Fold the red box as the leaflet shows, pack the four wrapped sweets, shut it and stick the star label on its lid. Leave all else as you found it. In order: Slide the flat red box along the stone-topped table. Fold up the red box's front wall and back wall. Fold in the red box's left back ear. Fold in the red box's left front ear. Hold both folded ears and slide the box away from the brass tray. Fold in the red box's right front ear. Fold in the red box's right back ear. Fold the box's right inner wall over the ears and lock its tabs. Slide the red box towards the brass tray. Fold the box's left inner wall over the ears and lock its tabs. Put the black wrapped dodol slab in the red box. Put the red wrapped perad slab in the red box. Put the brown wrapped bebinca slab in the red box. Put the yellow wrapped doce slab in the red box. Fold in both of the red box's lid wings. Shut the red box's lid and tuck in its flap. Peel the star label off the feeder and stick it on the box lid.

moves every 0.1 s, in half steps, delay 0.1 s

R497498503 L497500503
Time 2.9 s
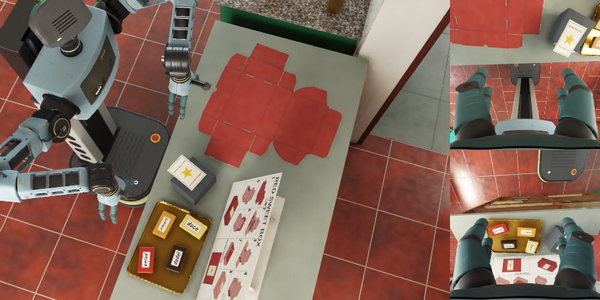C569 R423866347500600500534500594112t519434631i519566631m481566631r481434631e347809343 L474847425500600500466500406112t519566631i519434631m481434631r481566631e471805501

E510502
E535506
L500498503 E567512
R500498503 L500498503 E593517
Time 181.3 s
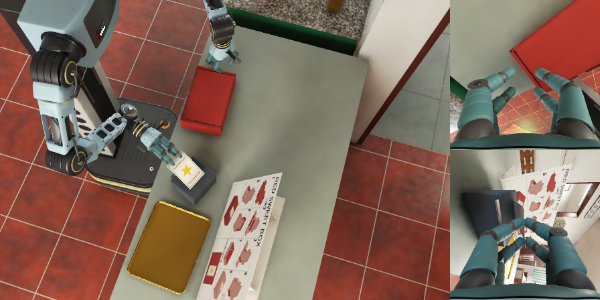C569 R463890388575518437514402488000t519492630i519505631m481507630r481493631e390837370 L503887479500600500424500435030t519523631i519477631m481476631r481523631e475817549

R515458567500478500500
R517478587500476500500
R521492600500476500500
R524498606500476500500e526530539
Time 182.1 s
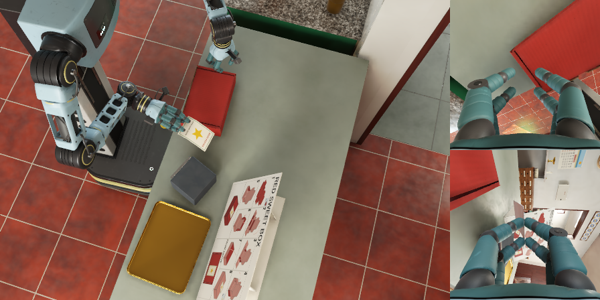C569 R471884418589519458518402492000t519492630i519505631m481507630r481493631e394841376 L503888479500600500424500435030t519523631i519477631m481476631r481523631e475817549

R524502608502474502500e527522547
R522504606502476502500e527520547
R521508596502480502500e528520553
R519514586e524518558
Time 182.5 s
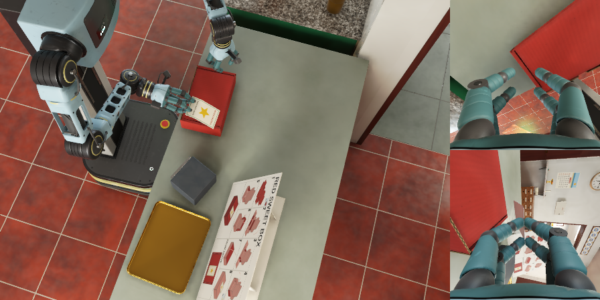C569 R475884437594520471519402494000t519492630i519505631m481507630r481493631e399845385 L503888479500600500424500435030t519523631i519477631m481476631r481523631e475817549

R516520577500492500500e523516562
R514520569
R507514546
R503508524
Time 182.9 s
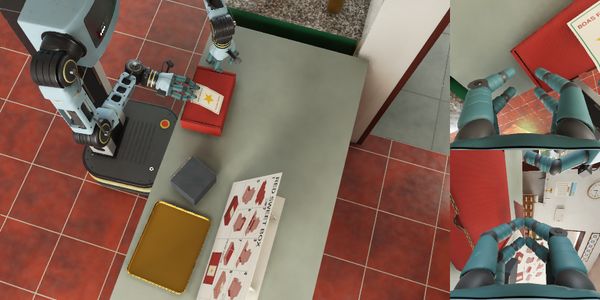C569 R479888450595520475519402495000t519492630i519505631m481507630r481493631e403848396 L503888479500600500424500435030t519523631i519477631m481476631r481523631e475817549

hold
hold
hold
hold
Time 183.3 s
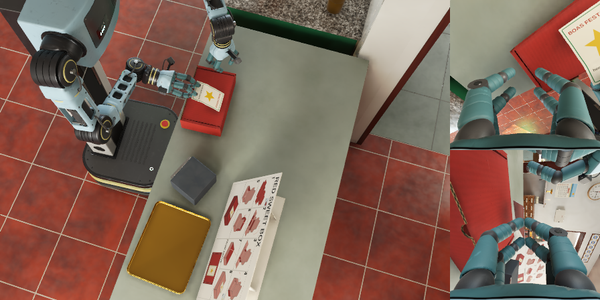C569 R479888452595520475520402495000t519492630i519505631m481507630r481493631e404849399 L503888479500600500424500435030t519523631i519477631m481476631r481523631e475817549

R498498498
Rm500497500r500504498
L498498498
hold
hold
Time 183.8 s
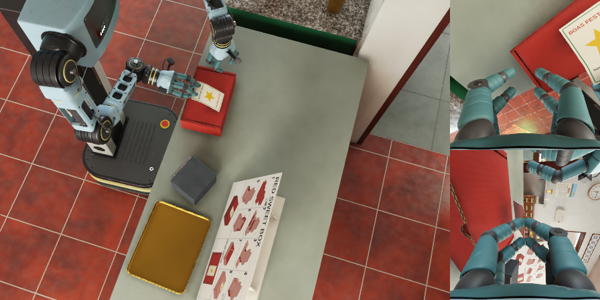C569 R479888452595520475520402495000t519492630i519505631m481507631r481493631e404849398 L503888479500600500424500435030t519523631i519477631m481476631r481523631e475817549

hold
R498508500
R498516500 L495500492
R496524500 L494504462
R496528500 L490508427
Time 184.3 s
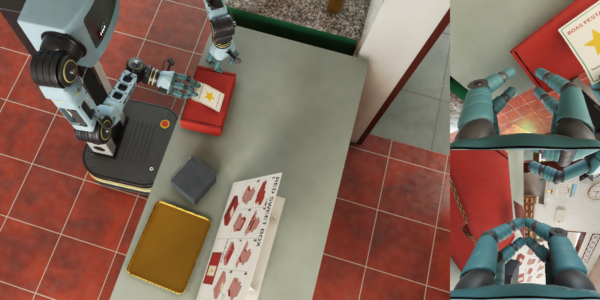C569 R479889452595520475520402495000t519492630i519505631m481507631r481493631e404849399 L503887479500600500424500435030t519523631i519477631m481476631r481523631e475817548

R494528501 L489510401
R492526499 L486512391e511512398
R488524499 L486514391
R488522501 L485520399
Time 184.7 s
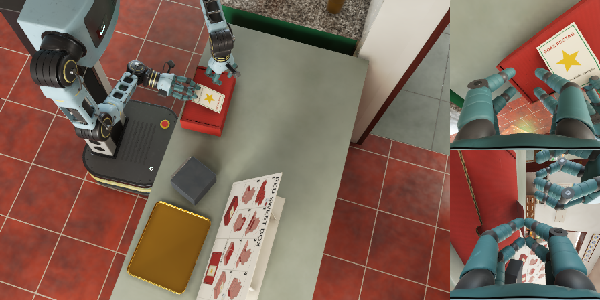C569 R478894452595520475520402495000t519492630i519505631m481507631r481493631e404849401 L502889465499600500424500435030t519523631i519477631m481476631r481523631e477820535

R492516503 L483530415
L483540433
L487544457
Rt500501500i500496498m500497498r500503499 L492542479
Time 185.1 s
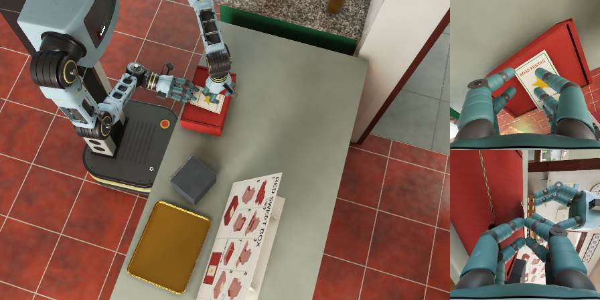C569 R477897452595520475519402495000t519492630i519505631m481507631r481493631e403849403 L500894449499600500424500435030t519523631i519477631m481476631r481523631e476822520

Ri500499500m500499500r500501500 L497536492
Rt500499500i500501500m500501500r500499500 L498532498
R498498500t500497500i500504500m500503500r500496500 L498522500
R500496500t500494500i500505500m500505500r500495500 L498514502
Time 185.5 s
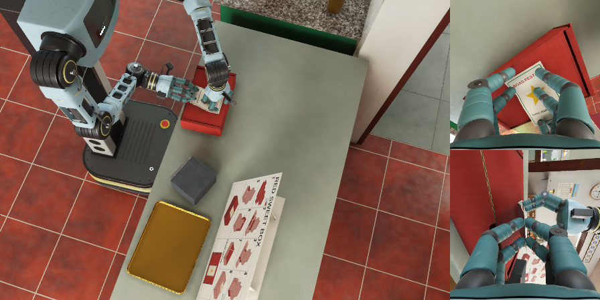C569 R477897452595520475520402495000t519492631i519506632m481507631r481494631e403849403 L499900446499600500424500435030t519523631i519477631m481476631r481523631e473824515

R498496500t500493500i500509499m500508499r500493499
R496496500t500493500i500507499m500506499r500493499
R494496501t500494500i500504499r500493499 Li500499500r500502501
R492496501t499495501i500501500m500501500
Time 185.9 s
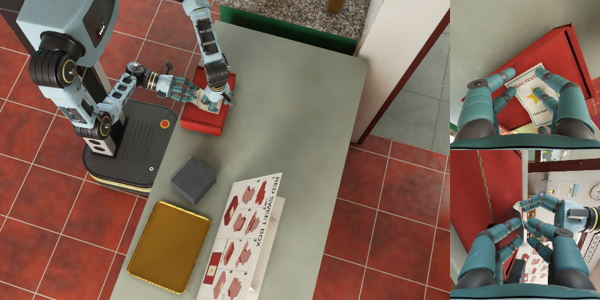C569 R477896452595521476520402495012t519485630i519513631m481514631r481488631e403849402 L499901446500600500424500435029t519523631i519477631m481477631r481522630e473824514

R490496503i500499500m500499500r500499500
R486496503t500503500i500495499m500495499r500505499 Li500499501
R482498504t500505499r500507499 Lr500502502
R479498506r500508498
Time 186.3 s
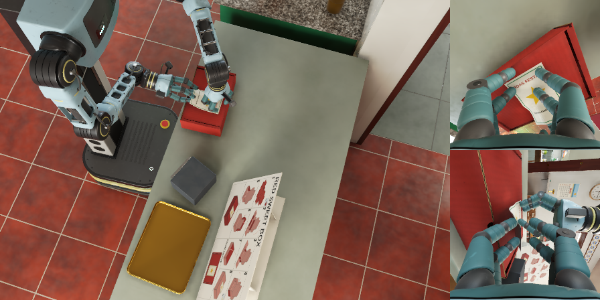C569 R476896452595521475520402495018t518480631i519514631m481515631r481483631e403849402 L499901446500600500424500435029t519523631i519477630m481477631r481522630e473824514

R475498507t500506498
R473496507i500498499m500498499r500506498 Li500498501
R473496507t500503499
R469496509m500499500
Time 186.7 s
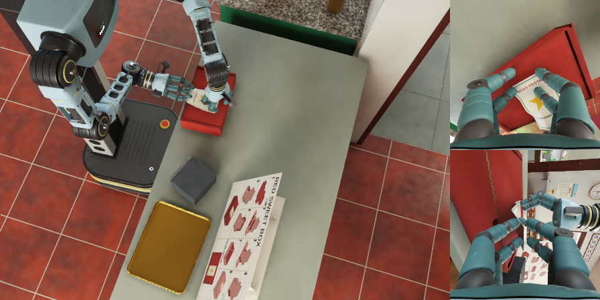C569 R473896453595520475520402495009t518485631i519510630m481511630r481488631e401850402 L499901446500600500424500435029t519523631i519478631m481478631r481524632e473824515

R459494512r500502499
R447490512t500501500i500501501m500501501 L498506502i500498502m500499500r500501500
R441486490r500502500e475498477 L498492502
R438482463i500502501m500502501r500501500e473494451 L498478502
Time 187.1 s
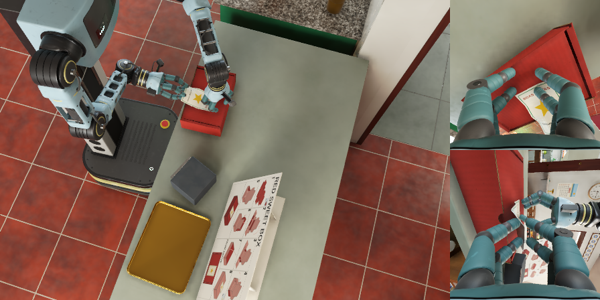C569 R467895455595520475520402495008t518485631i519509629m481510630r481489631e398850402 L499901446500600500424500435029t519523631i519477631m481477631r481524632e473824515

R443480436500502500500t500494501i500508502m500508502r500494501e472486431 L490472503r500499500
R453480421t500482502i500520502m500520502r500480502e473478420 L481476506i500500499
R464480407t500477501i500528501m500527501r500472501e479470414 L465492510i500501499
R475480398t501478499i500524499m500524499r500474499 L459508512
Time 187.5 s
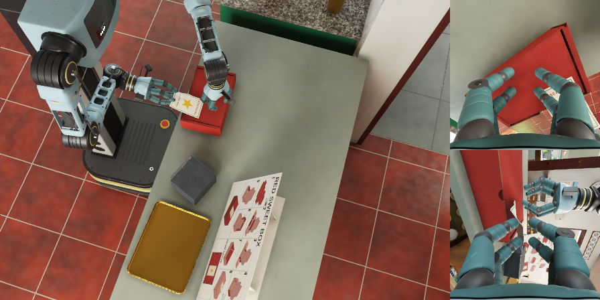C569 R458892446595521475521402495020t518480632i519516631m481517631r481484631e393848392 L498898446500600500424500435031t519523631i519476632m481477631r481524632e474824517

R482480393i500515499m500515499r500480498 L467522510
R486480391t500495499i500507499r500486497 L483528506e496506498
R488480391r500491498 L492524503
R488480389
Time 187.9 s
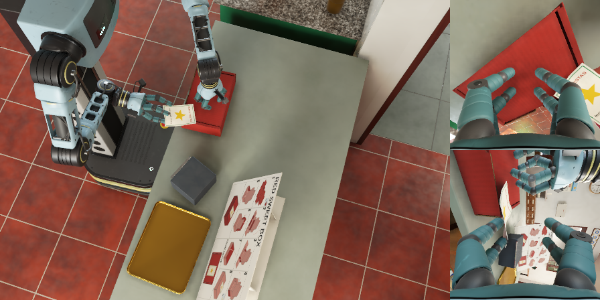C569 R454889428595521475521402495064t519459631i519539631m481539631r481458631e390841376 L492900448500600500424500435030t519523631i519477631m481477631r481523632e473825519

R486480391r500498500 L498492500
R487482397r500501500 L498478502
R492486428r500503501 L490472503i500501500
R494492464r500504501 L479478508
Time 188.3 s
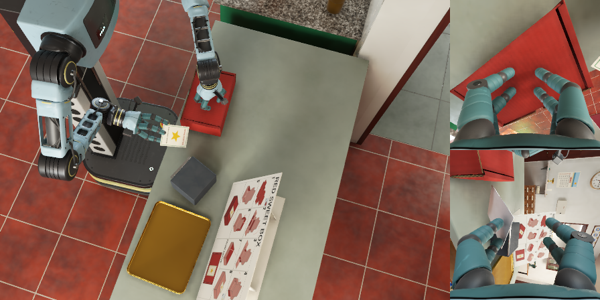C569 R452886409595521475520402495064t518459631i519540631m481540631r481453630e386830363 L492900448500600500424500435030t519523631i519476631m481477631r481523632e474825519

R497496490r500505501 L465492512
Rr500504501 L459506514
R498500502500500500500r500504501 L467520512
R498500502r500503501 L481528506
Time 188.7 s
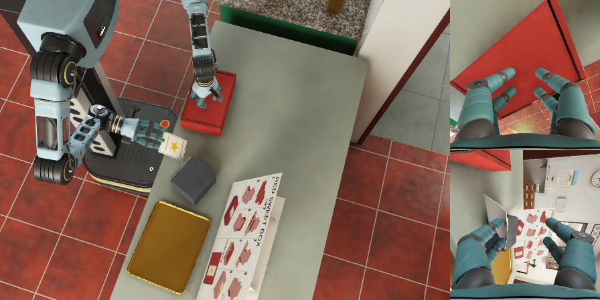C569 R452885404595521475520402495064t518459631i519540631m481540631r481458631e385826360 L488898449500600500424500435030t519523631i519477631m481477631r481523632e473825522

Rr500503500 L492526503
Rr500502500
L498492502
L498476502
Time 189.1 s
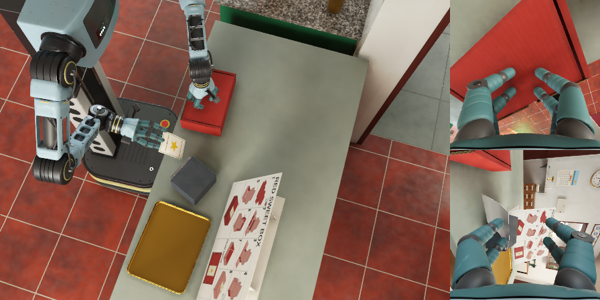C569 R451885404595521475520402495064t518459631i519540631m481540631r481461631e385826360 L485902450500600500424500435030t519523631i519477631m481477631r481523632e472827523

L490470505
L481476506
Rr500499500 L467494512
L459508512e497504510
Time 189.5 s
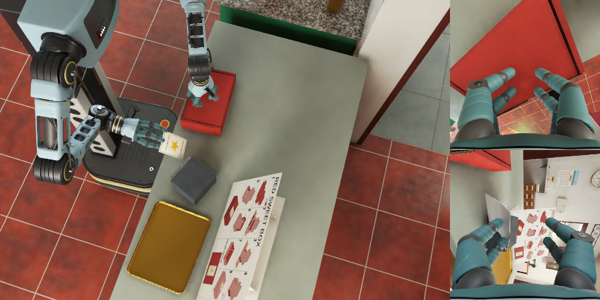C569 R452885404595521475520402495064t518459631i519540631m481540631r481461631e385826360 L484898450500600500424500435030t519523631i519477631m481477631r481523632e473826524

L467522510
L483528506
L494524503
L498512502
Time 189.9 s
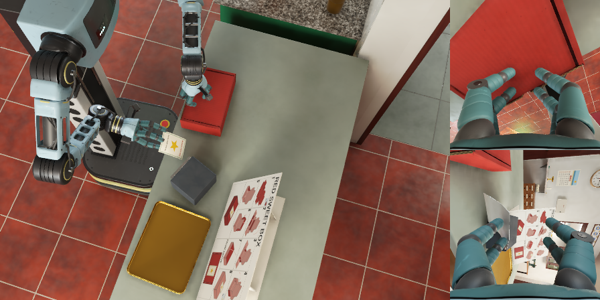C569 R451885404595521475520402495064t518459631i519540631m481540631r481460631e385826360 L479901451500600500424500435030t519523631i519477631m481477631r481523632e472828525

Rr500499500 L498482504r500501500
L501452508t500506500i500494500m500494500r500508500
L507432523t500517500i500483500m500483500r500519500
L515432547m500484500r500517500
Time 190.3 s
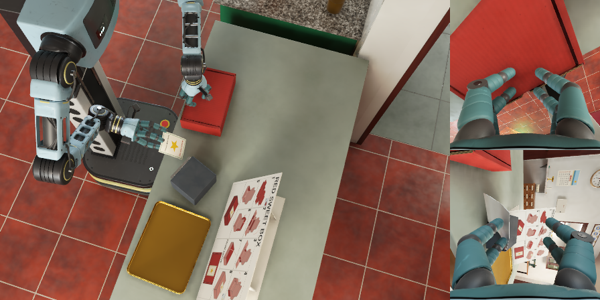C569 R452885404595521475520402495064t518459631i519540631m481540631r481460631e386826360 L479899451499600500424500435031t519524631i519477631m481476631r481524631e472827526

L522444576r500512500
L531456599e510466591
L534464613
L537466619
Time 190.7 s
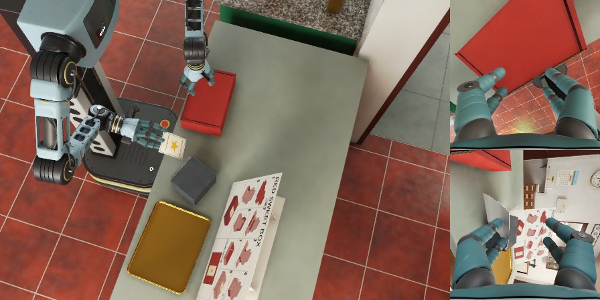C569 R452885404595521475520402495064t518459631i519540631m481540631r481460631e385826360 L482889459500600499424500435061t519539631i519462631m481461631r481539631e474823538

L537466621
L537466619
L535468619
L534470611
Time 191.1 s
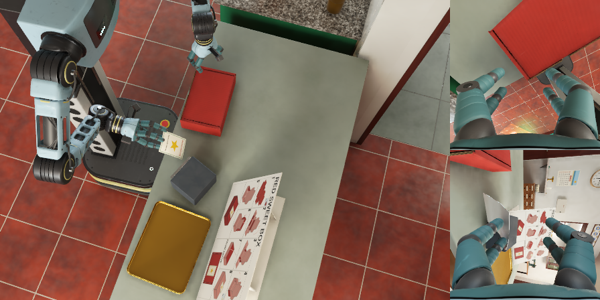C569 R452885405595521475520402495064t518459631i519540631m481540631r481460631e385826360 L489883482500600499424499435063t519540631i519461631m481460631r481540631e472816556

L523478580
hold
L504496514
hold
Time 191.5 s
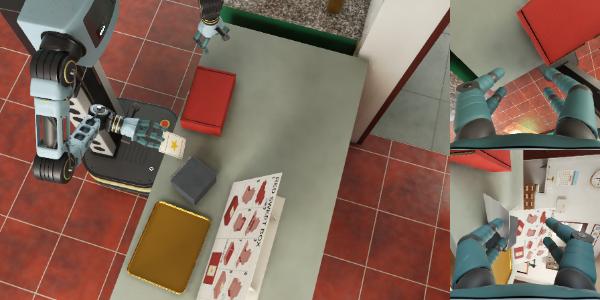C569 R452885405595521475520402495064t518459631i519540631m481540631r481460631e385826360 L494879496500600499424500435063t519540631i519461631m481460631r481540631e468810567

hold
hold
hold
R498498502t500504500i500496500m500496500r500503500
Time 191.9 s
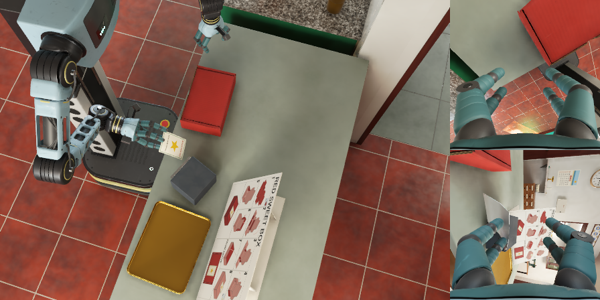C569 R452885404595521475520402495064t518459631i519540631m481540631r481460631e386826360 L494879497500600500424500435063t519540631i519461631m481460631r481540631e468810567

R498496502t500512500i500488500m500488500r500512500
R498494502t500512500i500488500
R498494502t500512500i500488500m500488500r500512500
R498494504t500512500i500488500m500488500r500512500
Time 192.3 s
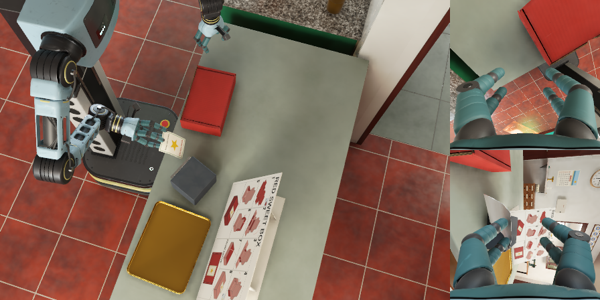C569 R452884405595521475520402495052t518466631i519534631m481534631r481465631e385826360 L494879497500600500424500435063t519540631i519461631m481460631r481540631e468810567

R500494504t500512500i500488500m500488500r500512500
R500492504t500511500i500488500m500488500r500513500
R500492504t500500499i500498499m500498499r500502499
Rt500497499i500500499m500500499r500500499
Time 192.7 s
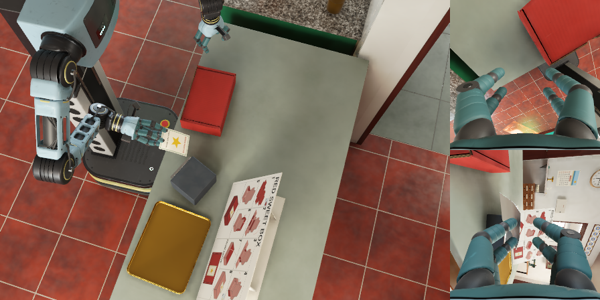C569 R452883405595521475520402495021t518482631i519519631m481519631r481480631e385826360 L494879497500600500424500435063t519540631i519461631m481460631r481540631e468810567

R498494502t500504499i500495498m500494498r500505498
R498494502
R498492504i500494499
R498492504
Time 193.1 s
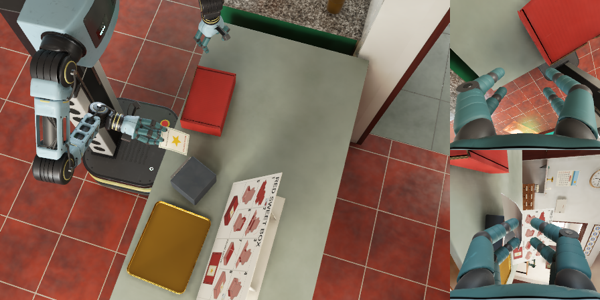C569 R452882406595521475520402495014t518485630i519515630m481514630r481484630e385826360 L494879497500600500424500435063t519540631i519461631m481460631r481540631e468810567

R498494504r500502500
R498494502i500499500m500499500r500502500e508500497
R498494502t500501500i500499500m500499500 Le504494500
hold
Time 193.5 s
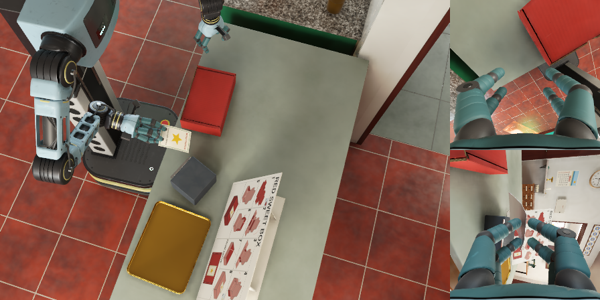C569 R452881406595521475520402495008t518487630i519512629m481511629r481488630e386826359 L494879497500600500424500435063t519540631i519461631m481460631r481540631e468810567

Ri500499500m500499500r500501500
Rt500501500i500499500m500499500
Rt500502501i500499502m500499502r500501502
Rt500502501m500499502r500501502
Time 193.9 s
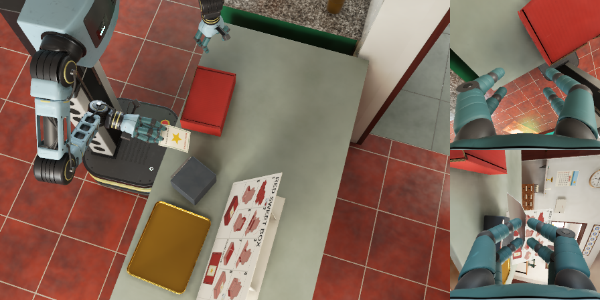C569 R452881406595521475520402495007t518488630i519511629m481510629r481489629e386826359 L494879497500600500424500435063t519540631i519461631m481460631r481540631e469809567

Rt500503501i500499501m500498501r500502501
Rt500504500i500496500m500496500r500504500
Rt500505500i500496500m500495500r500505500
Rt500505500i500496500r500505500
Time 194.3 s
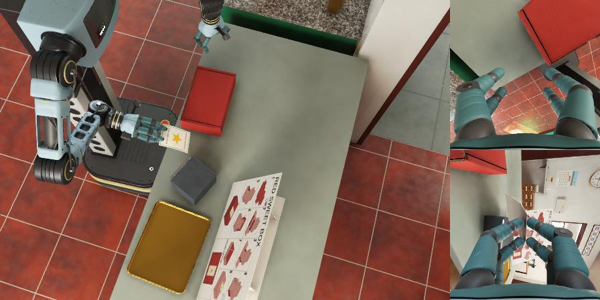C569 R452881406595521475520402495002t518491631i519510631m481509631r481491631e386826359 L494879497500600500424500435063t519540631i519461631m481460631r481540631e469809567

Ri500498500m500497500r500499500
Rt500502499i500496498m500496498r500505498
Rt500502498r500505497
hold
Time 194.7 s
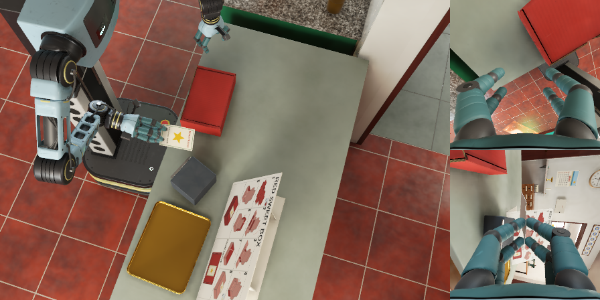C569 R452881406595521475520402495000t518494632i519509631m481506631r481492632e386826359 L494879497500600500424500435063t519540631i519461631m481460631r481540631e469809567

hold
hold
hold
hold
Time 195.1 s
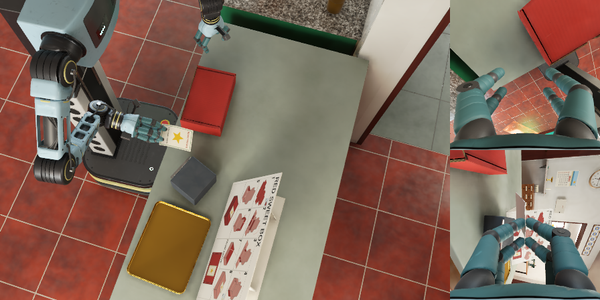C569 R452881406595521475520402495000t518494631i519508631m481506631r481493631e386826359 L494879497500600500424500435063t519540631i519461631m481460631r481540631e468809567

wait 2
R511496531500504500500 L503504490500492500500t500488500i500512500m500512500r500488500
R527494561498508500500 L510510479500484500500
R544500586498512500500 L515514468500478500500t500488500i500512500m500512500r500488500
R556508592496512500500 L516516466500476500500t500499500i500503500m500504500r500496500
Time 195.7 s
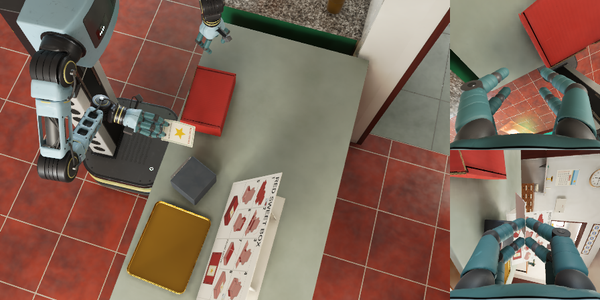C569 R455880412594521472520402495000t518494631i519508631m481506631r481493631e387829362 L495880494500600500427500431044t519530631i519469631m481469631r481531631e469810566

R563512596496512500500 L516516466500476500500t500493499i500511498m500512498r500488498
R567514595498512500500e549564601 L516514466500476498500t500496500i500505500m500505500r500495500
R565514596498512502500e554556605 L516514466500476498500t500492498i500512497m500512497r500488497
R564516594498512502500 L516514466500474498500t500483495i500525491m500525491r500475491
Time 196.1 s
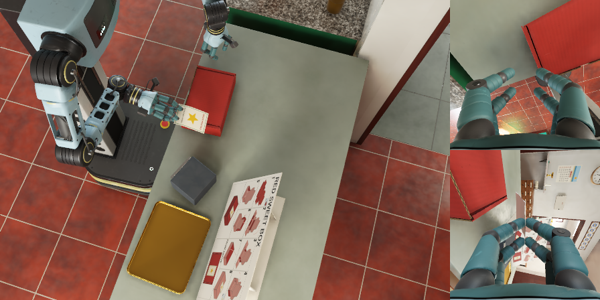C569 R466883428591520464519402495000t518494631i519508631m481506631r481493631e394842378 L498883489499600500438500421031t519524631i519477630m481477631r481523631e472814560

R558516592498510502500 L516516466500474498500t500496499i500506498m500507498r500493498
R550516587 L516514466500474498500t500504502i500493502m500493502r500507502
R535516585500504502500 L516514464500476498500
R524516576m500496498 L514514466500478500500
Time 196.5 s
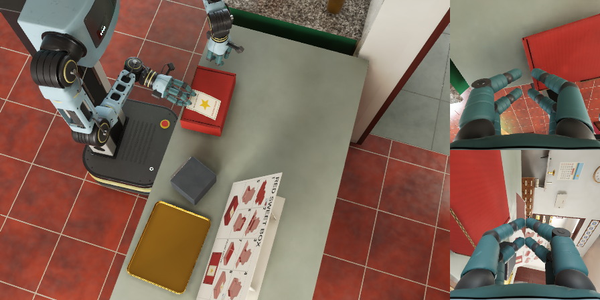C569 R476886444589520459520402496000t518494631i519508631m481506631r481493631e402849397 L501886483500600500451500413019t519519630i519484629m481485629r481515629e473817553

R514512553 L507510475500484500500i500495502
Li500498501
hold
L498498498
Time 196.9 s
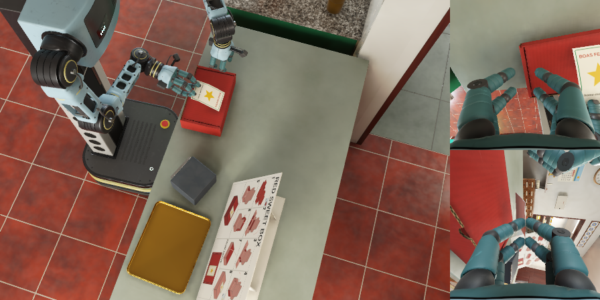C569 R479888452588520458520402496000t518494631i519508631m481506631r481493631e405850408 L503887479499600501459500409030t519523631i519477631m481478631r481523631e474819548

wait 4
R498498498
hold
hold
R498500498
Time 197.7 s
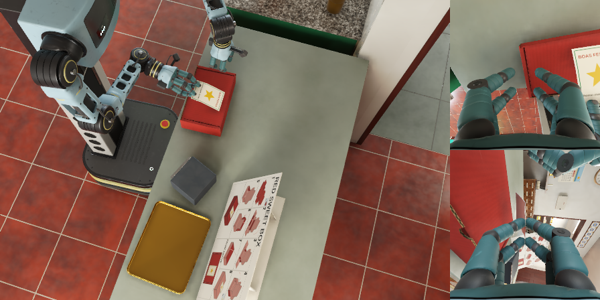C569 R479888452589521458520402495000t518494631i519508631m481506631r481493631e405850408 L503887479500600500459500409030t519523631i519477631m481477631r481523631e474819548

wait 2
R498510498500498500500 L492502467
R496520496 L487506435e512508446
R496526496 L482510411e514512424
R496528496502498500500 L480510406e509512419
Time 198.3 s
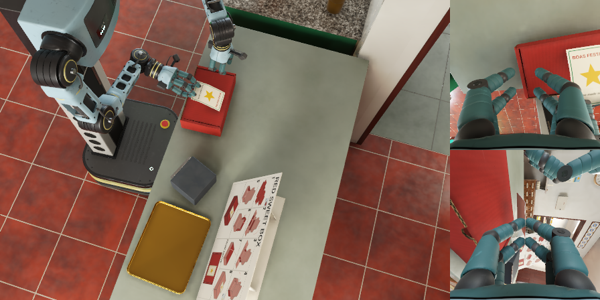C569 R479889452589520459520402495000t518494631i519508631m481506631r481493631e405850408 L503888477499600500459500409030t519523631i519477631m481477631r481523631e475820545

R496526498 L480510406e503512415
R496524498 L480512408e499512416
R496520498 L479518418e496510422
R496516500 L482526430
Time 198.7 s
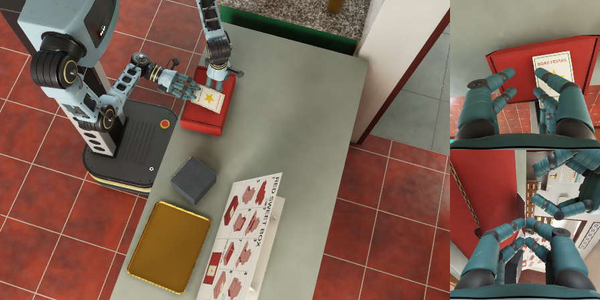C569 R478894451589520460520402495000t518494631i519508631m481506631r481493631e405850409 L500890459499600501459500409030t519523631i519477631m481477631r481523631e476822530

L486534445498500498500
L488538459
L491538477
R498500500 L495534490
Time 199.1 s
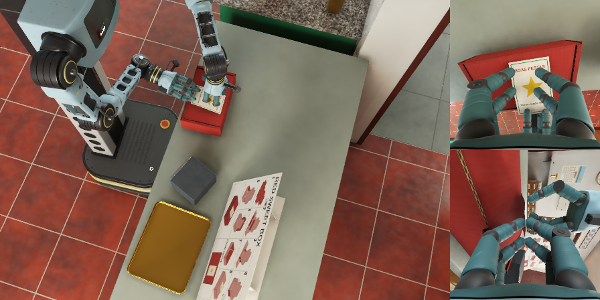C569 R478896451589521460520402495000t518494631i519508631m481506631r481493631e404850410 L497895449499600501459500409030t519523631i519477631m481477631r481523631e474824519

L498528498
L498524500
Rr500503499 L498524502
Ri500495498 L498520500
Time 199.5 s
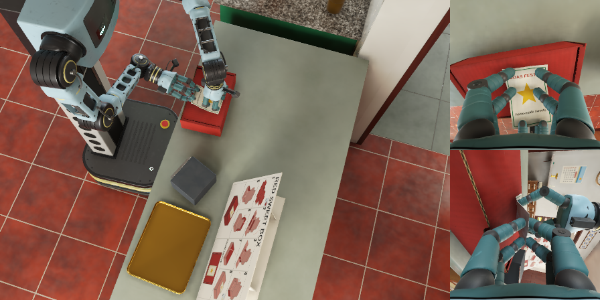C569 R478896452589521460520402495000t518494630i519509631m481507631r481492631e404850410 L497901447500600500459500409030t519523631i519477631m481477631r481522630e473825517

L498520502
L498520502r500502502
L498520502
Lm500499501
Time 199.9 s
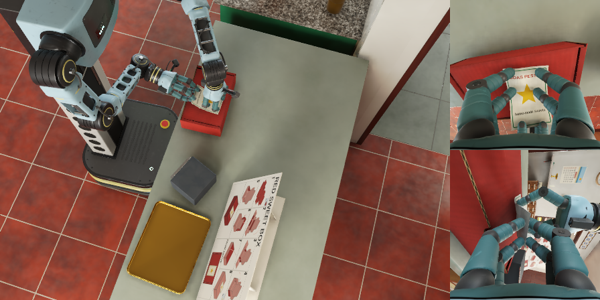C569 R478896452589521460521402495000t518493631i519508631m481507631r481492631e405850410 L497901447500600500459500409030t519523631i519477630m481477631r481522630e473825516

Lr500503502
Li500501501
Rt500501499i500498499m500497499r500502499 Lr500504503
Rt500501500i500501500m500499500r500501500
